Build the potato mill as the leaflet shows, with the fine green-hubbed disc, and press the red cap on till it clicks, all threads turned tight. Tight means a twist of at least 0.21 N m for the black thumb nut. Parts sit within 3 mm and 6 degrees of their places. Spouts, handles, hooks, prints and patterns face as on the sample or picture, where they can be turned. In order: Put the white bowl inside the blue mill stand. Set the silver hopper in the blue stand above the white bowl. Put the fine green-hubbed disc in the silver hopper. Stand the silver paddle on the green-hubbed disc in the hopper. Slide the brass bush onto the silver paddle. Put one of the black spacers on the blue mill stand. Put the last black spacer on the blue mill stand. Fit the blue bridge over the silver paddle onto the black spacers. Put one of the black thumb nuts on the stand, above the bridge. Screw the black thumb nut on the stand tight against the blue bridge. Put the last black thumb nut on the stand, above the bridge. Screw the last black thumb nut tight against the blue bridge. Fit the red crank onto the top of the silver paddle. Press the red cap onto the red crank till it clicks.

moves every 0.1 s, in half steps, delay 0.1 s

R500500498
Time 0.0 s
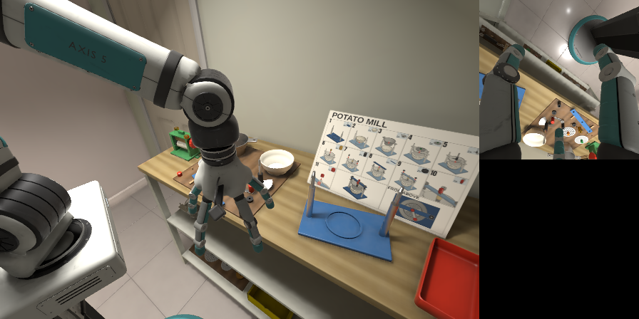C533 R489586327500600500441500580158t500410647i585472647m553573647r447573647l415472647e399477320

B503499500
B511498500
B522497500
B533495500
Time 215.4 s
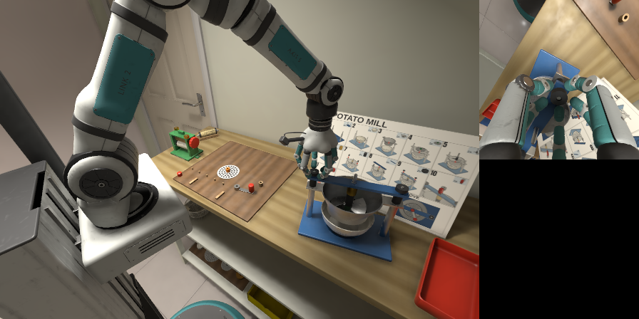C533 R551605386500600500570500572039t500472646i527491646m516522646r484522646l473491647e474482356

R498498498500396500500
R498498498500396500500
R500500498500394500500
R500500498500394500500
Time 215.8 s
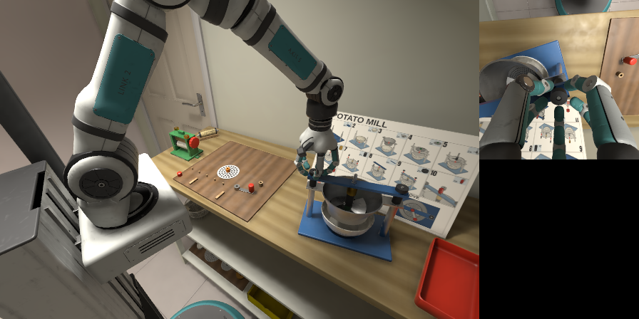C533 R550605386500600500498500600039t500472646i527491646m516522646r484522646l473491647e474482356

R498498498500396500500
R498498498500396500500
R498498498500396500500
R498498498500396500500t500501500i499501500m499499500r500499500l501500500
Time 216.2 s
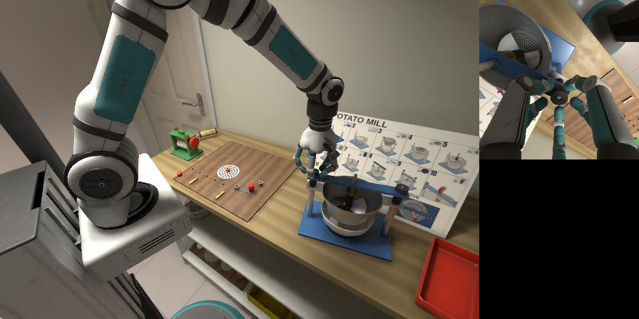C533 R551605386500600500427500568039t500472646i527491646m516522646r484522646l473491647e474482356

R498498498500396500500t500505500i496502500m497496500r502497500l505501500
R498500498502398500500
R498500498502432500500t500505500i495501500m497496500r503497500l505502500
R498500498t500505500i495501500m497496500r503497500l505502500
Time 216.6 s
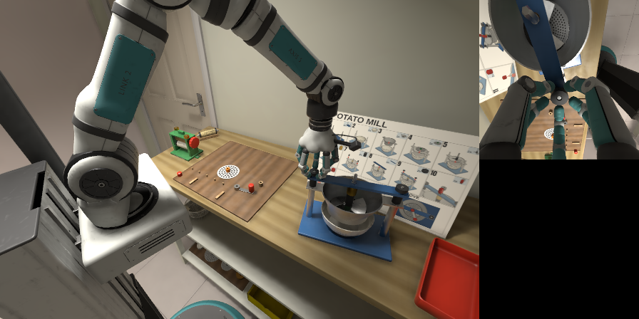C533 R551606387500600500400500496033t500476647i524493647m514520647r485520646l476492647e475482356

R498500498500530500500r502497500
R498500498500578500500t500501499i497501499m498498499r501498499l503501499
R498498498500600500500t500504497i493503496m496494496r503495497l507502496
R498498498500604500500t500507496i489504494m493491494r506492495l511503494
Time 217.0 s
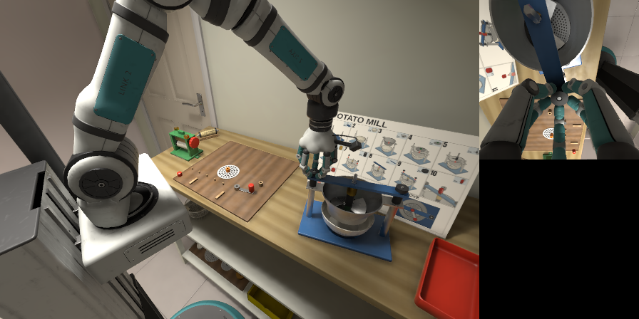C533 R551606386500600500401500513026t500479647i521493647m513517647r488517646l480494647e475482356

R498498498500604500500t500508496i489504493m492490493r506491494l512503493
R498498498500604500500i489504494l512503494
R498498498500606500500
R498496498500606500500m492491494r506493496l512502494
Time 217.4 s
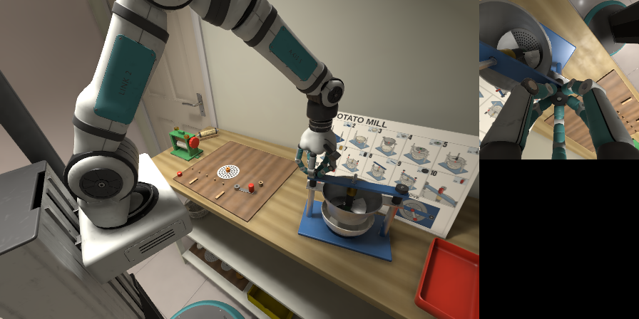C533 R551606386500600500440500580023t500480645i519494646m512516646r488516645l481494646e475482356

R498496498500604500500
R498496498500604500500
R498496498500604500500
R498498498500604500500
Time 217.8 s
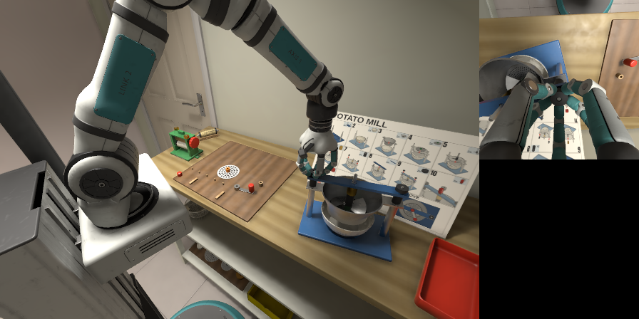C533 R551606386500600500515500599023t500480645i519494646m512516646r489516645l481494646e475482356

R498498498500604500500
R498496498500606500500
R498496498500606500500
R498498498502604500500
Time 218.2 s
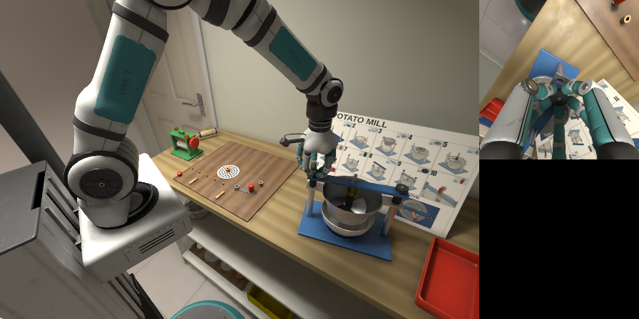C533 R551606386500600500581500558023t500480645i519494646m512516646r489516645l481494646e475482356

R498498498502604500500m491492494l513502493
R498496500500604500500
R498498500500604500500
R498498498500604500500
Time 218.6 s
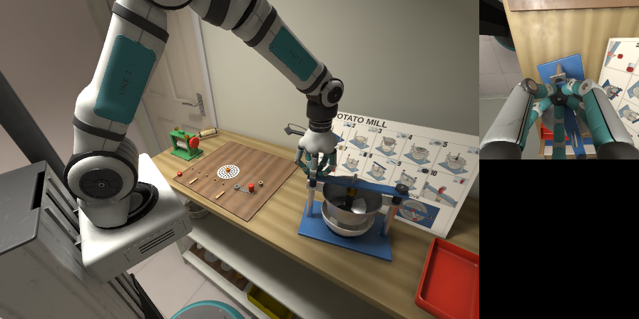C533 R551606386500600500599500483023t500480645i519494646m512516646r488516645l481494646e475482356

R498496498500604500500
R498498498500606500500
R498498498502606500500
R498496498500604500500
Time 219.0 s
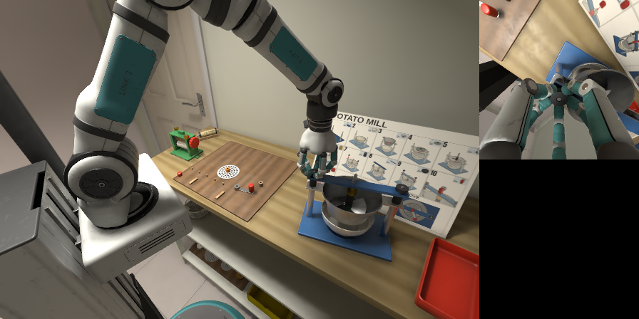C533 R551606386500600500557500418023t500480645i519494646m511516646r488516645l481494646e475482356

R498496500500604500500
R498498500500604498500i489502494
R498498498500604498500
R498496498500604500500
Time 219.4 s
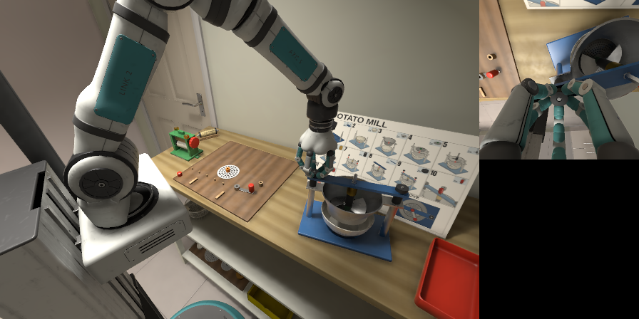C533 R551606386500600500481500402023t500481645i519494646m511516646r488516645l481494646e475482356

R498498498500604500500
R498498498500586500500
R498496498500544500500
hold
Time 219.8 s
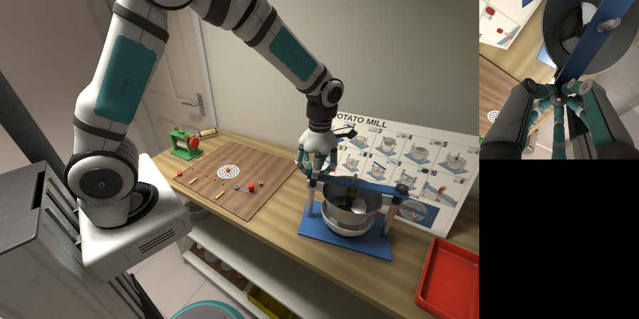C533 R551606386500600500420500440023t500480645i519494645m512516646r488516645l481494646e475482356

Rt500504498i493501497m494495496r504496497l509500496
hold
Rt500502499i496500499m497497498r502498499l505500498
Rt500501500i499500500m500499500r500499500l501500500
R498496498500480500500t500500499i500500499m500501500r500501500l500501500
R498496498500438500500t500499500l499500500
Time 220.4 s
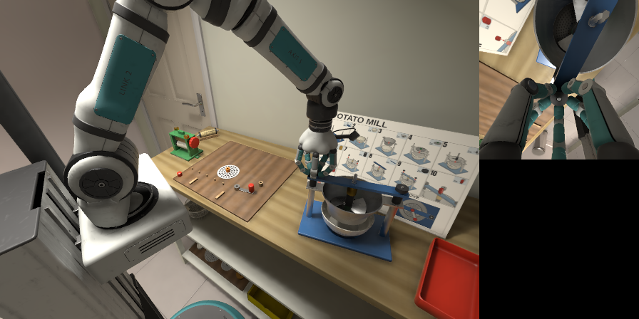C533 R551606386500600500417500444025t500480646i520493646m512516646r488516645l480493646e475482356

R498496500500408500500i501500499m500501499r500501499
R498496498502398500500t500499500m501501500r500501500l499500500
R498496498502396500500t500496500i504498500m503503500r498503500l496499500
R498498498500396500500t500495500m503503500r498503500
